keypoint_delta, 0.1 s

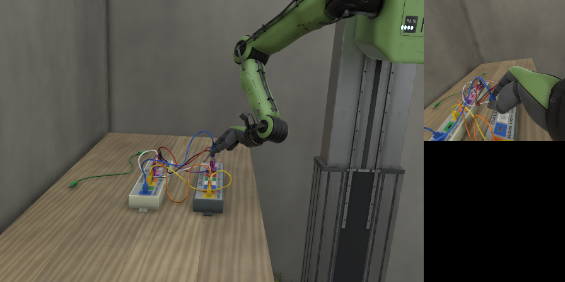R 24 379 1256, -76 64 9, 1 -13 99, 3, tips 15 34 125, 17 58 126, 6 45 63, -10 44 55. Base. Camera 543, 1 27 96, 100 -4 0

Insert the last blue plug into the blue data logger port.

R500500499500499504499501495t505532486i505470485m500500500r500499500
